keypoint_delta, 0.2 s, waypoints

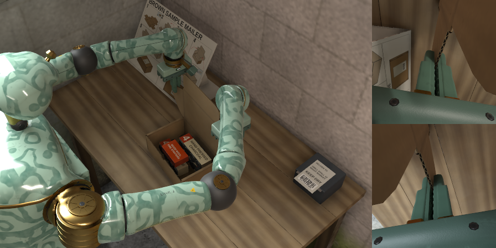R 95 1087 878, 0 100 0, 84 0 54, 2. L -75 1088 1148, -1 100 1, -85 0 -53, 2. Base. Camera 1283, -3 74 67, 100 4 0

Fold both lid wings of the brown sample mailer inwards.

R500501500503499502496499497 L500500500503499502496499497 B500500500
